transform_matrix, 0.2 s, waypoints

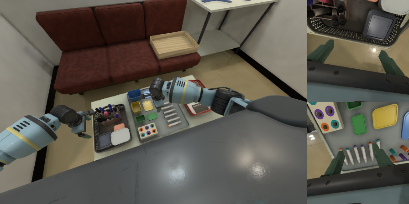R 508 -145 194, -1 -1 -100, 100 2 -1, 68. L 501 306 184, 0 1 -100, -100 -1 0, 110. Base. Head -18 59. Camera 198 -20 816, 48 -16 -86, -31 -95 0
right matrix: -0.018 1.000 -0.008 0.508 1.000 0.018 -0.011 -0.145 -0.011 -0.008 -1.000 0.194; gripper: 0.068
left matrix: 0.009 -1.000 0.002 0.501 -1.000 -0.009 0.010 0.306 -0.010 -0.002 -1.000 0.184; gripper: 0.110
base: 0.000 0.000 0.000
head: -0.316 1.037

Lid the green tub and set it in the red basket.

right matrix: -0.018 1.000 -0.007 0.508 1.000 0.017 -0.009 -0.146 -0.009 -0.007 -1.000 0.194
left matrix: 0.009 -1.000 0.002 0.500 -1.000 -0.009 0.011 0.306 -0.011 -0.003 -1.000 0.184
base: 0.008 0.014 0.014
